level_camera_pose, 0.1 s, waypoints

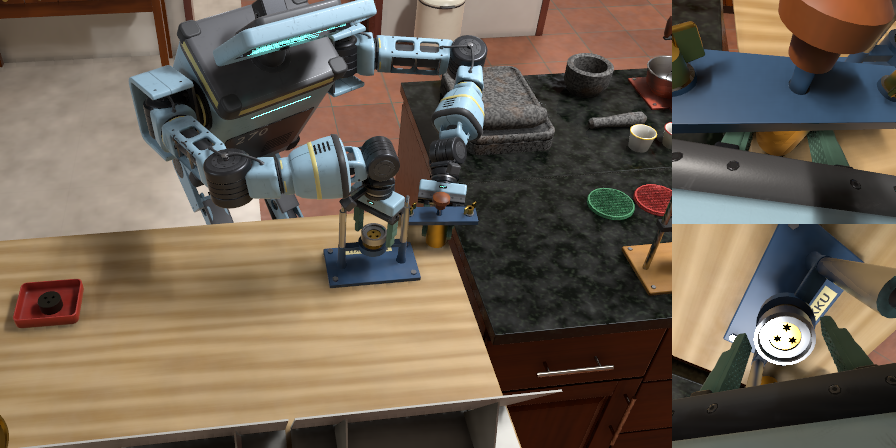R 105 1133 1216, 0 100 0, -79 0 61, 74. L 259 1199 1292, -16 49 -85, -98 1 19, 47. Base. Camera 1240, 1 67 74, 100 -2 0
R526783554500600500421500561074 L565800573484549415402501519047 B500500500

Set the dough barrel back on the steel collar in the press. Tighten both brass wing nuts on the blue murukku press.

R526783554499600500420500561074 L564799573484549414402501519037
